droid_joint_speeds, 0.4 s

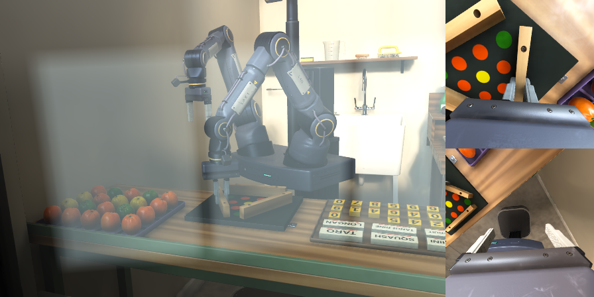R joints -33 11 -4 105 -17 74 35, 361 -108 249, 0 0 -100, 0 -100 0, 110. L joints -20 43 -24 98 -6 42 68, 487 192 37, 0 0 -100, 88 -47 0, 17. Torso joints 532. Base. Camera 1179 1177 443, -57 -80 -20, -81 59 -5

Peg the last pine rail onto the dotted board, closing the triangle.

[0.00, -0.01, 0.00, 0.01, 0.00, 0.00, 0.01, 0.00, -0.02, -0.05, -0.01, -0.01, 0.00, 0.07, 0.00, 0.67, 0.000, 0.000, 0.000, 0.000]
